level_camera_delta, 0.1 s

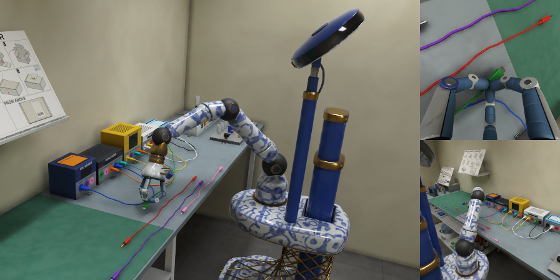R -177 738 1354, -13 89 -43, -96 -23 -19, 3, tips 0 -11 132, 7 4 130, -8 5 132. Base. Camera 1573, 3 33 94, 100 -8 0

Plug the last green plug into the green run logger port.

R500498500500500500498t500501499i500500500m502499498 B500500500
